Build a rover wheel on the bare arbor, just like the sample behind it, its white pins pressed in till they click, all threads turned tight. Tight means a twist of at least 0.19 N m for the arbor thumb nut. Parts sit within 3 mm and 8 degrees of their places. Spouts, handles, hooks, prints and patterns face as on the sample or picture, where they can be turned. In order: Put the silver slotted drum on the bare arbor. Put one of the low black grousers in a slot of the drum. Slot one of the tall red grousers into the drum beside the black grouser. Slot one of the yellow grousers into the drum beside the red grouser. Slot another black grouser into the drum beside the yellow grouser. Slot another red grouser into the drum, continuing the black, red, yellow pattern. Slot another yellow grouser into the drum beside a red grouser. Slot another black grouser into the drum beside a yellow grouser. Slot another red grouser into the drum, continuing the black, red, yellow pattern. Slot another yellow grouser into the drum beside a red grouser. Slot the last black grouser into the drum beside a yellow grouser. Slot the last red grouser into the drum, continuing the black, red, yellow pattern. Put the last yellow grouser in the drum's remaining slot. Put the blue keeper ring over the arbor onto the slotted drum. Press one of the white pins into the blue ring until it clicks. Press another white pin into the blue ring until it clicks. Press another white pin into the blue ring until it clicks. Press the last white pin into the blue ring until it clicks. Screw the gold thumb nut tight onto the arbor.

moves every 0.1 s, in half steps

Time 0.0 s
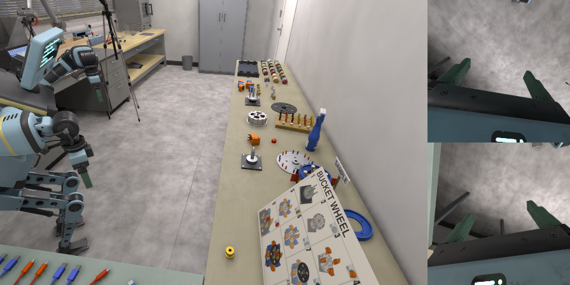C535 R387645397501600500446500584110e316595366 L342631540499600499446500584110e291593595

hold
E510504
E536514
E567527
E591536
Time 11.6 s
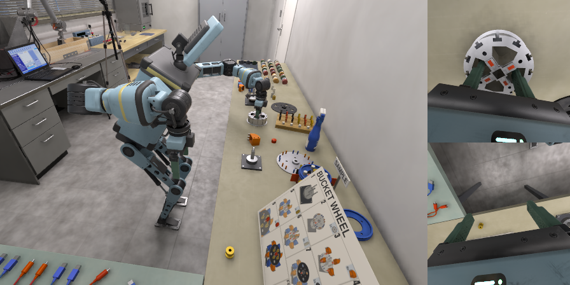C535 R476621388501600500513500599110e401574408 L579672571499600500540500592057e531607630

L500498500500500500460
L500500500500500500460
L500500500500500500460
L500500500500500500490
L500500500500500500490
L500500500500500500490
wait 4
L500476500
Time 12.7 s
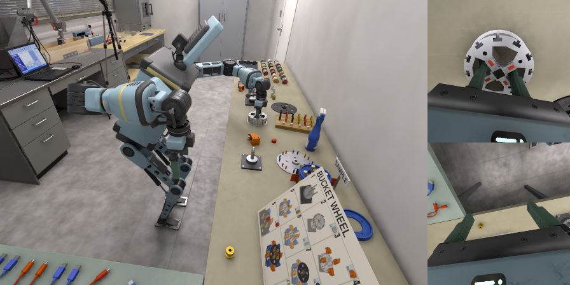C535 R476621388501600500513500599110e401574408 L579672571499600500540500592045e531607630

L500446500
L500406498
L498380496e496444500
L503372486e497438484
L508386474e502448468
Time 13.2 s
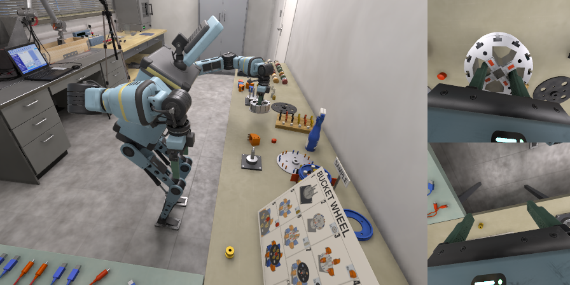C535 R476621388501600499514500599110e401574408 L579645569499600500540500592044e530596629

L511430461e507468458
L513470455e509486456
L508492468e506492470
hold
hold
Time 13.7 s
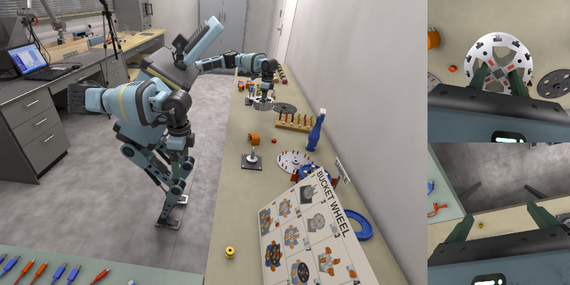C535 R476621388501600500514500599110e401574408 L582640562499600500540500592044e532592621

hold
hold
B501501494
B502503484
B503505471
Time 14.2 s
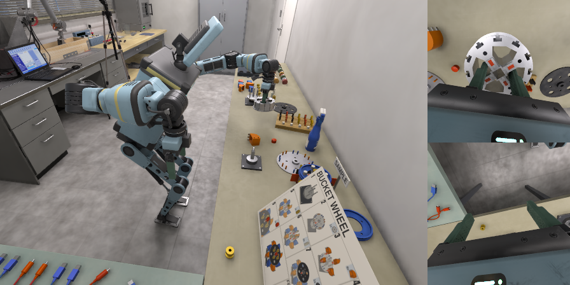C535 R472621387501600500517500599110e399574409 L583640558499600500543500590044e534592619

B505507460
B506509450
B507510442
B509511435
B510513429
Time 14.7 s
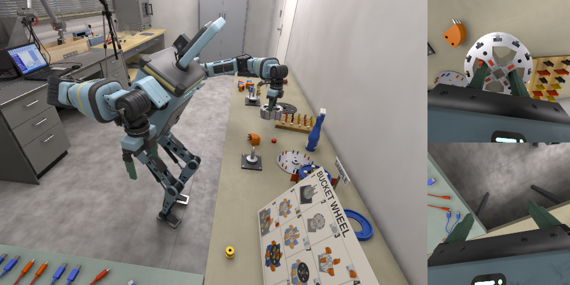C535 R443621386501600499537500593110e378574422 L588640529499600500561500579044e552592600

B510513425
B510513423
B510513423
B509513425
B509513428
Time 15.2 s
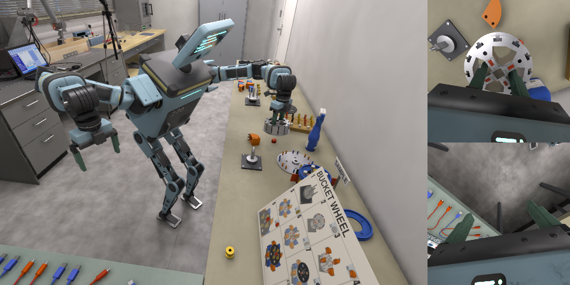C535 R405621393501600499562500578110e353574447 L584640489499600500581500558044e571592568

B509512434
B508510441
B506509449
B505507459
B504505470
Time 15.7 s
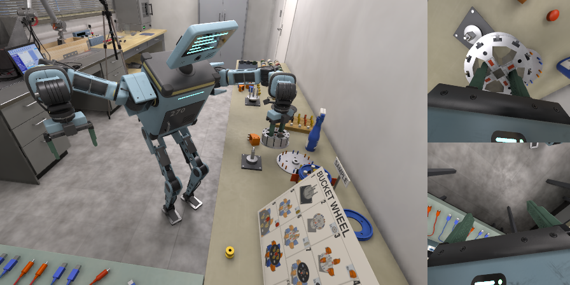C535 R381621405501600499576500565110e340574469 L576640463499600500591500541044e579592541

B502503481
B501502492
hold
hold
hold
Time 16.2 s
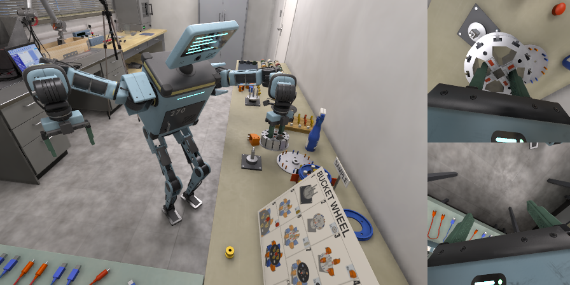C535 R379621406500600499578500563110e338574473 L575640460499600500592500539044e579592537

hold
L508486519500494500500
L520480540500486500500
L539482572500476500500
L550492591500470500500
L546496584500474500500e528500584
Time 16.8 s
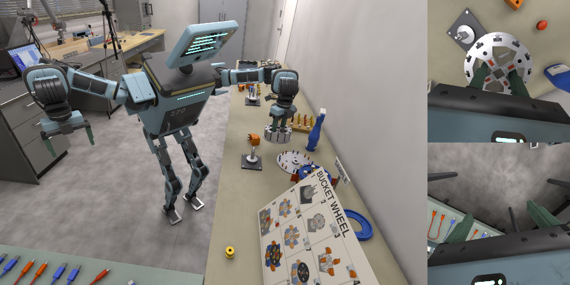C535 R379621406500600499578500563110e338574473 L582637474500600500584500554044e585592551

L531496560500482500500e516496560
L513494531500490500500
hold
hold
hold
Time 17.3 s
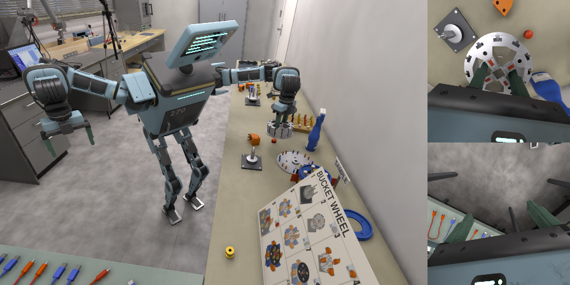C535 R379621406500600499578500563110e338574473 L586638482499600500579500561044e588592559

L479496487
L453496471
L425494453
L406494443e476486437
L398496439e470484429
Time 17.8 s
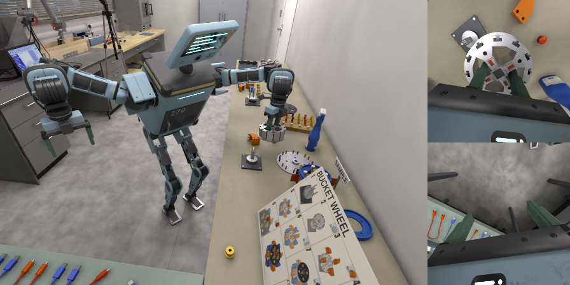C535 R379621406500600499578500563110e338574473 L572638473500600500579500561044e584590549

L402500441500502500500e467490429
L425506453e471494443
L449514470
L472520485
L484522490
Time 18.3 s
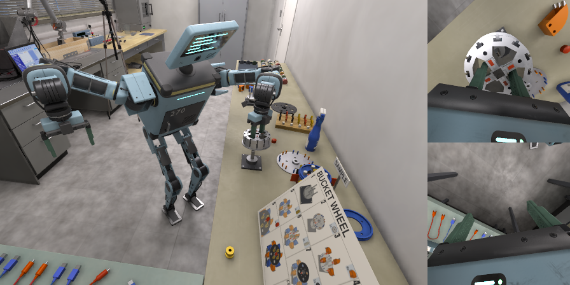C535 R379621406500600499578500563110e338574473 L554641462500600501580500560044e578590535

L493526495
L496526498
L498526501
L500524500
L500514500
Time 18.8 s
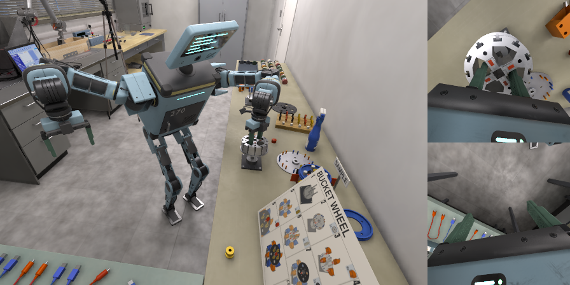C535 R379621406500600499578500563110e338574473 L553650461500600500580500560044e578595534

hold
hold
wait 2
L501494502
hold
hold
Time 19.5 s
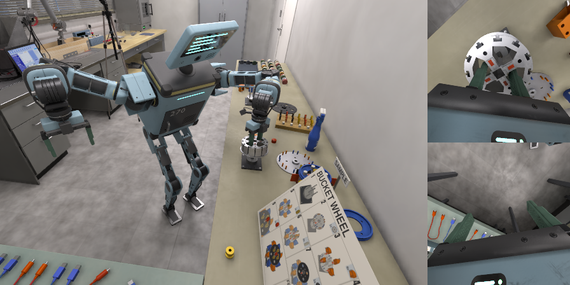C535 R379621406500600499578500563110e338574473 L553650462500600501580500560044e579595534

L498494501
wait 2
L500496500
L500498500
L498502501
L498504501
L500504500
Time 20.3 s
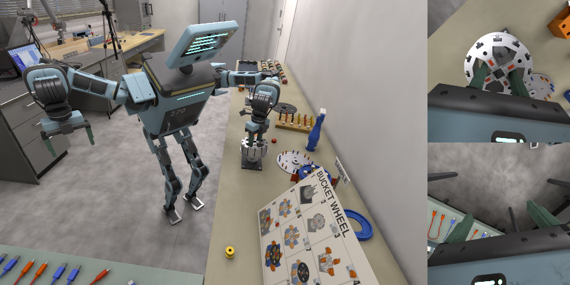C535 R379621406500600499578500563110e338574473 L553652462500600501580500560044e579596534

L500504500
L499506498
L499508498
L500510497
L502510496
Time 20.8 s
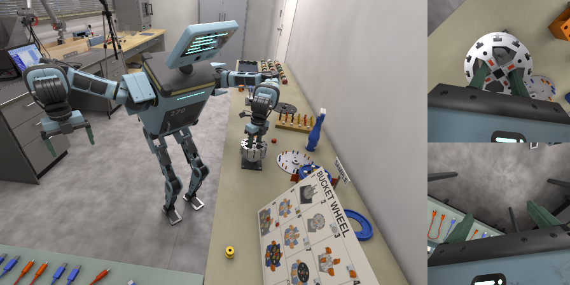C535 R379621407500600499578500563110e338574473 L553655462499600502580500560044e579597534

L502502496
L502496496496500498500
hold
hold
L502504496
